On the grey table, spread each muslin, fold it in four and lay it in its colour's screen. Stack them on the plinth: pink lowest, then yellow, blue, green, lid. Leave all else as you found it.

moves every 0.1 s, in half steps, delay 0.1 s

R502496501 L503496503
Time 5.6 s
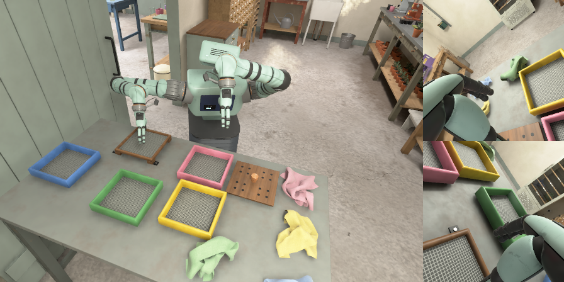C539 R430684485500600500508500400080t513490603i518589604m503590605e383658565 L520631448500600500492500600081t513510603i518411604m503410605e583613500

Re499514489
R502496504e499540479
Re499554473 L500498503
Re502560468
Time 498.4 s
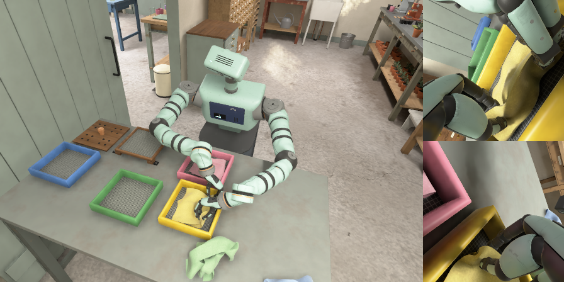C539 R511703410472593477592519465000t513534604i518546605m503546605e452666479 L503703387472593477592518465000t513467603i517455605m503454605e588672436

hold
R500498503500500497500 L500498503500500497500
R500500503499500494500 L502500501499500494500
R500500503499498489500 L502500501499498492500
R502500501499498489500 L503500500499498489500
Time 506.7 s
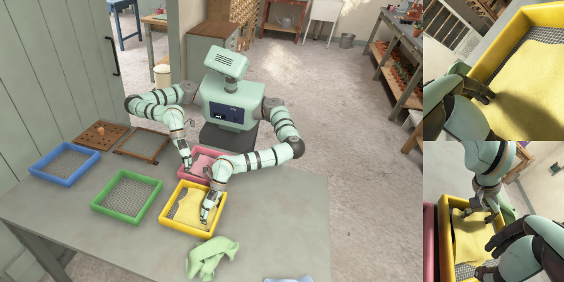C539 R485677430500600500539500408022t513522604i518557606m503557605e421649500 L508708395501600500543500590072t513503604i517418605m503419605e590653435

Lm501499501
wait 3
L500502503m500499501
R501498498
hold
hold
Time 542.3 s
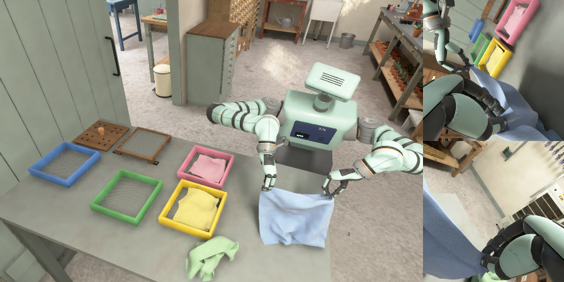C539 R556656388493598480495480402000t514536603i518547605m503545604e516640476 L609655379491596474596502473000t514466603i518454605m503454604e700639401

R506454505492512501500 L504454483492504501500
R506452502492510501500 L502454481492504501500
R506454502490510500500 L501454483490504502500
R506454505490510500500 L503454484489504501500
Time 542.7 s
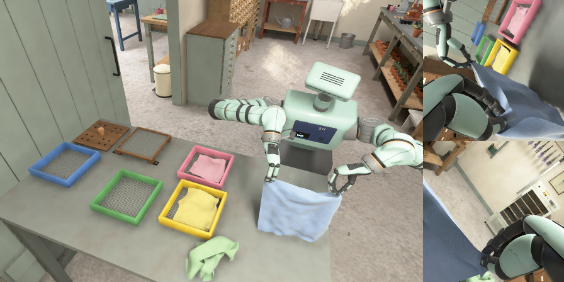C539 R556646388491596475487474405000t514536603i518547605m503545604e518635475 L609646375489594468595501470000t514466603i518454605m503454604e697635402

R506452505492510501500 L503452487489504501500
R506454502492510501500 L503454487492504501500
R506464502492508501500 L502462488493502502500
R505474504494506501500 L502474491494502501500
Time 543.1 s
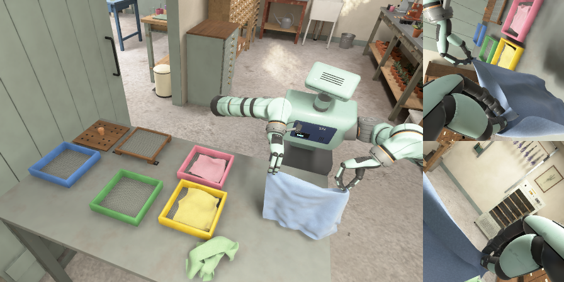C539 R557637388489594469480467408000t514536603i518547605m503545604e520631474 L609637371487592463594500467000t514466603i518454605m503454604e694631403

R503484503 L503486497
L502494501499500502500
hold
hold
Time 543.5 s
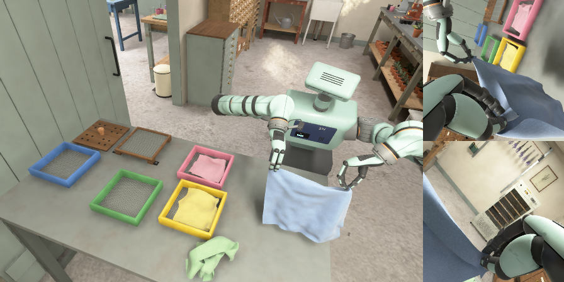C539 R558635388489594468479467408000t514536603i518547605m503545604e520630474 L609635370486591462594500466000t514466603i518454605m503454604e693631403

hold
hold
hold
hold
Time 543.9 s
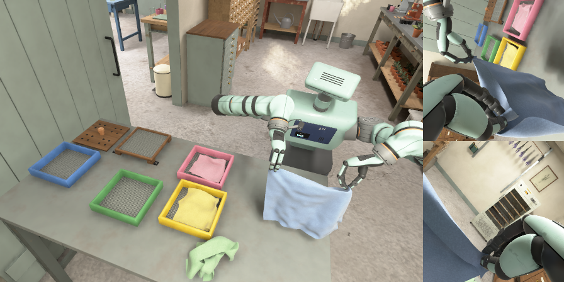C539 R558635388489594468479467408000t514536603i518547605m503545604e520630474 L609635370486591462594500466000t514466603i518454605m503454604e693631403

hold
hold
hold
hold
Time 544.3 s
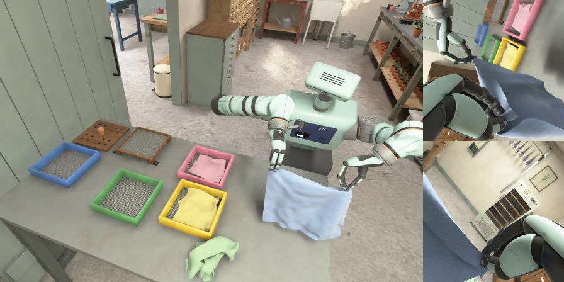C539 R558636388489594468479467408000t514536603i518547605m503545604e520630474 L609635370486591462594500466000t514466603i518454605m503454604e693631403

hold
hold
hold
hold
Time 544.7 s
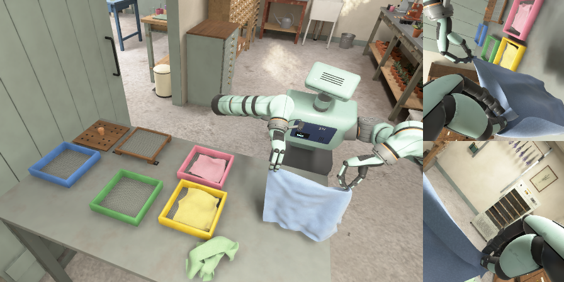C539 R558636388489594468479467408000t514536603i518547605m503545604e520630474 L609635370486591462594500466000t514466603i518454605m503454604e693631403

hold
hold
hold
hold
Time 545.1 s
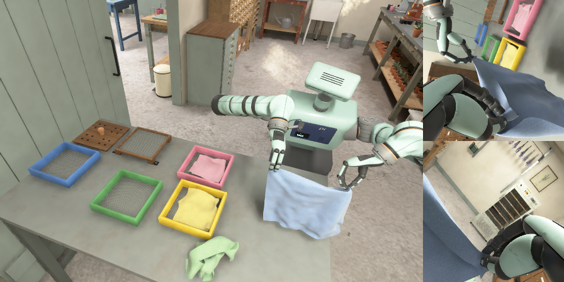C539 R558636388489594468479467408000t514536603i518547605m503545604e520630474 L609635370486591462594500466000t514466603i518454605m503454604e693631403

hold
hold
hold
hold
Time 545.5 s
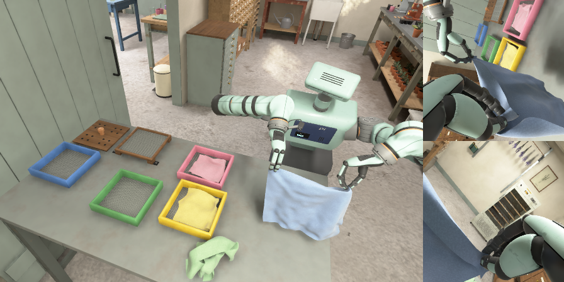C539 R558636388489594468479467408000t514536603i518547605m503545604e520630474 L609635370486591462594500466000t514466603i518454605m503454604e693631403

hold
hold
hold
hold
B495494500
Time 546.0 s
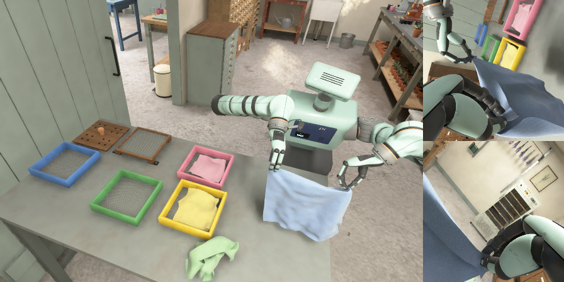C539 R558636388489594468479467408000t514536603i518547605m503545604e520630474 L609635370486591462594500466000t514466603i518454605m503454604e693631403

B487483500
R496494512498500499500 B478473500
B474468499
B476470499
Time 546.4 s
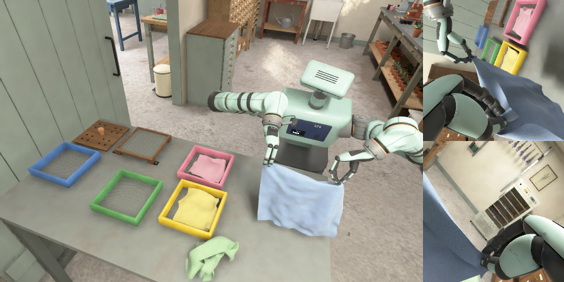C539 R552636397489594469479467408000t514536603i518547605m503545604e515630482 L604636379486591462594501466000t514466603i518454605m503454604e689631410

B483478499
hold
hold
hold
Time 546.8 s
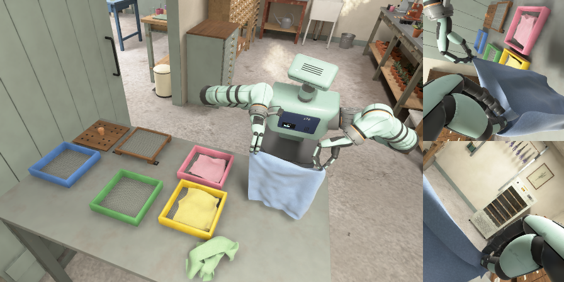C539 R546636405489594468478467408000t514536603i518547605m503545604e509631491 L598636387486591462594500466000t514466603i518454605m503454604e682631420

hold
L495488516
hold
hold
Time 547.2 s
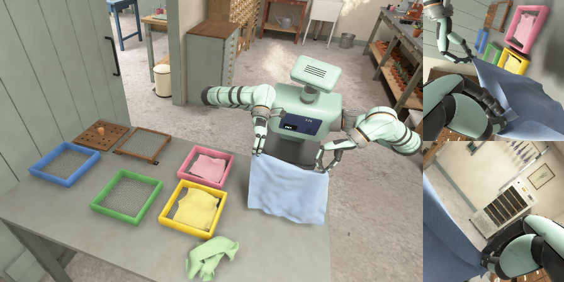C539 R546635406489594468478466408000t514536603i518547605m503545604e509630492 L598635388486591461594500466000t514466603i518454605m503454604e682631420

hold
hold
hold
hold
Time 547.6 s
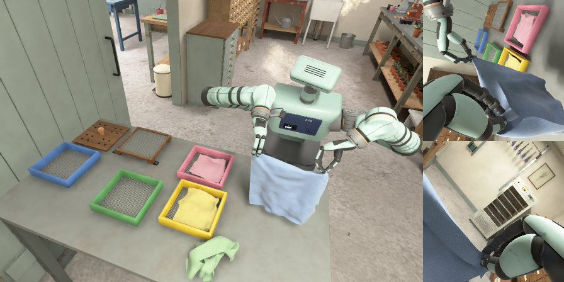C539 R546636405489594468478467408000t514536603i518547605m503545604e509631492 L598635387486591462594500466000t514466603i518454605m503454604e682631420

hold
hold
R502502491 L502502491498502499500
R502504481 L504504480496504499500
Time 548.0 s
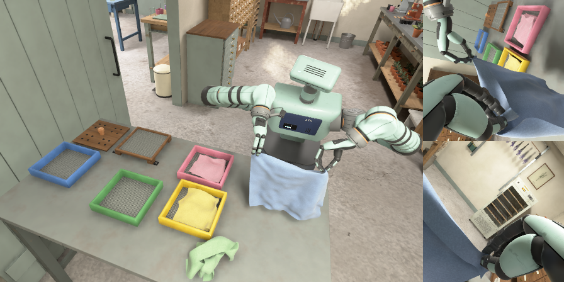C539 R546636405489594468478467408000t514536603i518547605m503545604e509631491 L598635387486591461594500466000t514466603i518454605m503454604e682631420

R503506471497500500500 L504506473491508498500
R503506464496500502500 L505508465490510497500
R505506463 L505508463490508497500
R505508463497500500500 L505508463490508497500
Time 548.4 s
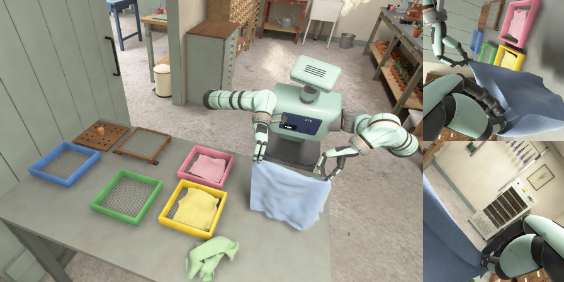C539 R547638397488594467479466409000t514536603i518547605m503545604e512633486 L598638379485589457591496460000t514466603i518454605m503454604e678633419

R505508463496500502500 L506508464490510497500
R502508463496500502500 L505508465490510497500
R503506464 L505508463490508497500
R505506463496500502500 L505508463490508497500
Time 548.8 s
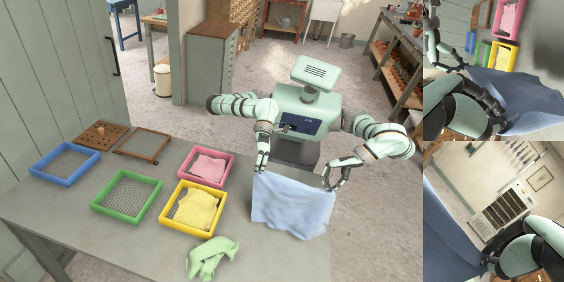C539 R547640389488593466479464409000t514536603i518547605m503545604e515635482 L599640371484586452589491454000t514466603i518454605m503454604e675634419

R503508461 L505508463490510497500
R502508463496500502500 L505508463490510497500
R503508464 L503508464488508498500
R505508463497500500500 L505508465488508498500
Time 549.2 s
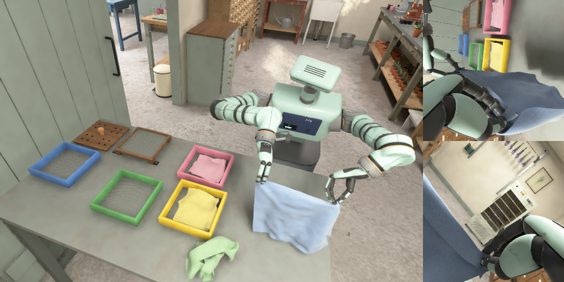C539 R547643379487592464479462410000t514536603i518547605m503545604e520637475 L600643360482583447584485448000t514466603i518454605m503454604e667634420

R505506463494500501500 L506508464490508497500
R504506467 L504508473490508497500
R500504482 L502502491
hold
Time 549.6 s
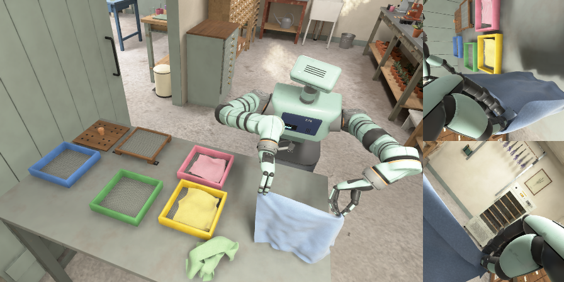C539 R548645371487592462479460411000t514536603i518547605m503545604e525639471 L600644353480580443581481444000t514466603i518454605m503454604e656630424

L504498508
hold
hold
hold
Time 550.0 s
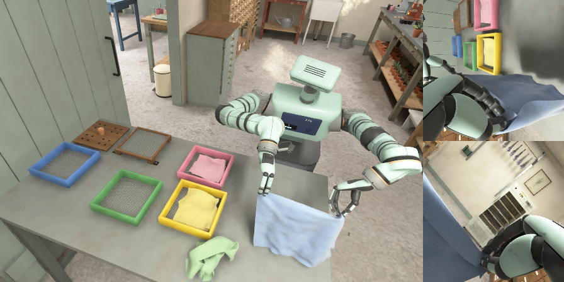C539 R548645371487592462479460411000t514536603i518547605m503545604e525639471 L600644353480580443581481445000t514466603i518454605m503454604e656630424

hold
hold
hold
hold
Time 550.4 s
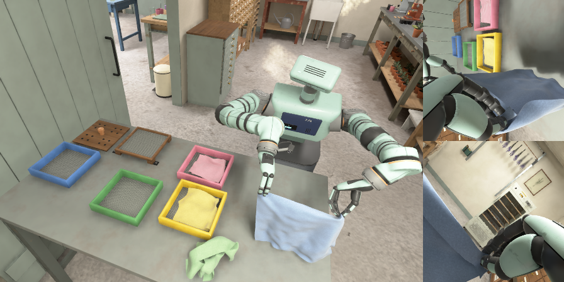C539 R548645371487592462479460411000t514536603i518547605m503545604e525639471 L600644353480580443581481445000t514466603i518454605m503454604e656630424

R500496503
hold
hold
hold
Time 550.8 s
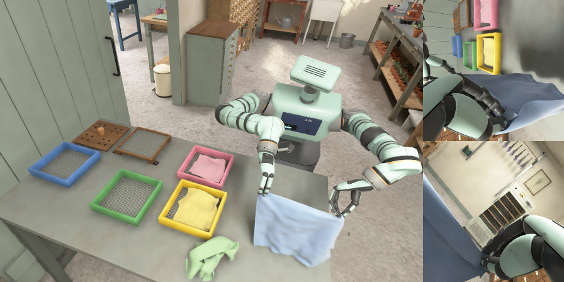C539 R548645371487592462479460411000t514536603i518547605m503545604e525639471 L600644353480580443581481445000t514466603i518454605m503454604e656630424

hold
hold
hold
hold
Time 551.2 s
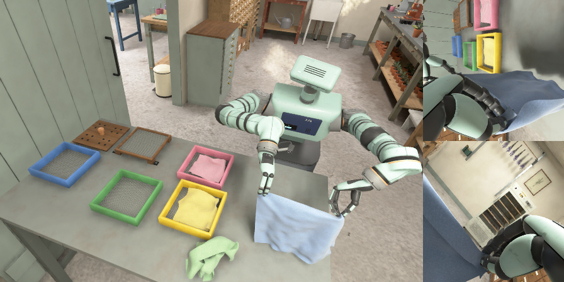C539 R548645371487592462479460411000t514536603i518547605m503545604e525639471 L600644353480580443581481445000t514466603i518454605m503454604e656630424

hold
hold
hold
hold
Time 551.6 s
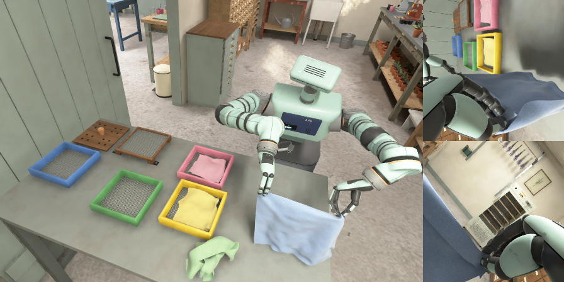C539 R548645371487592462479460411000t514536603i518547605m503545604e525639471 L600644353480580443581481445000t514466603i518454605m503454604e656630424

hold
hold
hold
hold
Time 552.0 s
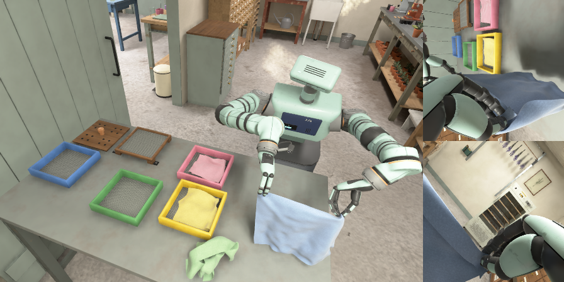C539 R548645371487592462479460411000t514536603i518547605m503545604e525639471 L600644353480580443581481445000t514466603i518454605m503454604e656630424

hold
hold
hold
R501500506 L505502509501500498500
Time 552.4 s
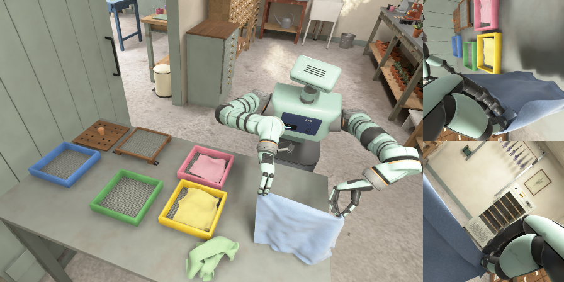C539 R548645371487592462479460411000t514536603i518547605m503545604e525639471 L600644353480580443581481445000t514466603i518454605m503454604e656630424

R501504508 L506508512503498500500
R502508510 L505512517504498501500
R504512508502498501500 L506516515504498501500
R502514510503498500500 L506514515506496502500
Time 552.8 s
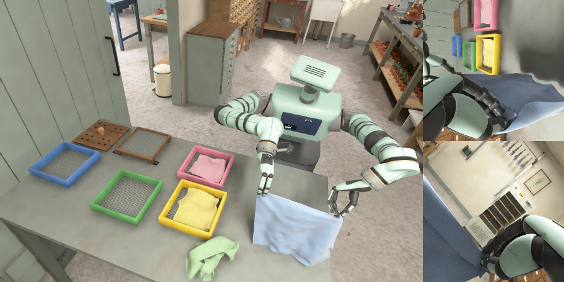C539 R548646372487592462480460411000t514536603i518547605m503545604e523640472 L600647354481581445582482445000t514466603i518454605m503454604e660633422

R501514514 L505514517506496502500
R500512518 L505514519506498499500
R501512521503500500500 L504516524507502498500
R504514524504500498500 L505516525507502498500
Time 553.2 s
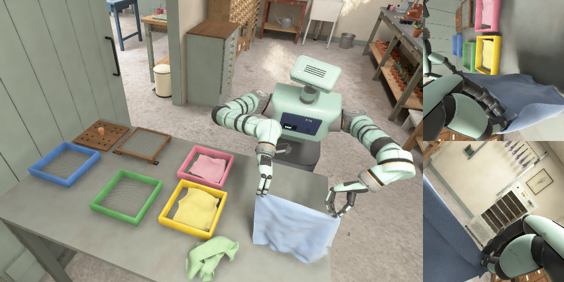C539 R548650375487592463480461410000t514536603i518547605m503545604e521642473 L601650357482583448583484446000t514466603i518454605m503454604e666637419

R503516525504500498500 L504514527507502498500
R503516525504500498500 L504516527508502496500e510506498
R503514525504500498500 L504516527507502495500
R501514527506500499500 L504514527505502497500
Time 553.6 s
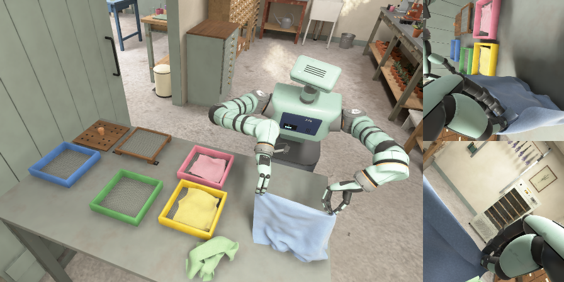C539 R549655381488593466479464409000t514536603i518547605m503545604e517643476 L602655363484587453582484444000t514466603i518454605m503454604e672640417

R503516525 L504514527507502498500
R504518527504500498500 L506518528510500498500
R504522529504500498500 L504522529510500498500
R503524531506498499500 L504524529508498499500
